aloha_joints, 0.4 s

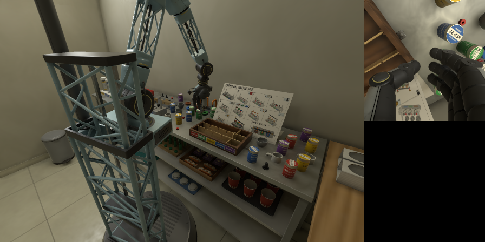R joints 12 18 -10 132 27 27 -89, 530 -128 927, 14 11 -98, 70 69 18, 16, tips 0 -20 176, 30 18 178, 0 19 178, -30 18 178. Torso joints 478. Base. Camera -435 -510 1367, 78 43 -46, 47 -88 -3
[0.201, 0.317, -0.168, 2.312, 0.469, 0.466, -1.551, 0.10, 0.000, -0.020, 0.176, 0.030, 0.018, 0.178, 0.000, 0.019, 0.178, -0.030, 0.018, 0.178, 0.478, 0.000, 0.000, 0.000]

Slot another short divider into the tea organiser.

[-0.025, 0.337, -0.177, 2.279, 0.433, 0.412, -1.099, 0.11, 0.000, -0.021, 0.176, 0.030, 0.019, 0.178, 0.000, 0.019, 0.178, -0.030, 0.018, 0.178, 0.478, 0.000, 0.000, 0.000]
